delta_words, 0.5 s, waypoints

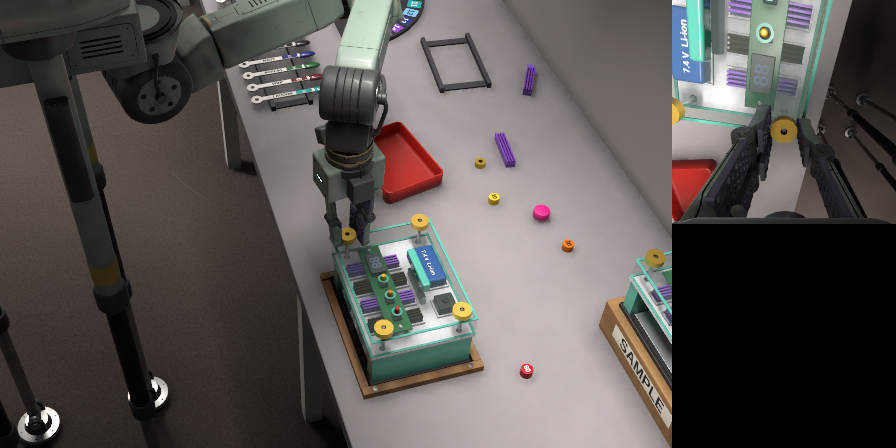R 20 1006 933, 0 100 0, -91 0 -42, 24. Base. Camera 1135, 0 73 68, 100 0 0

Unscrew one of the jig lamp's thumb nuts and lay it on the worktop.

R left 1 up 1 ccw 41 close 10
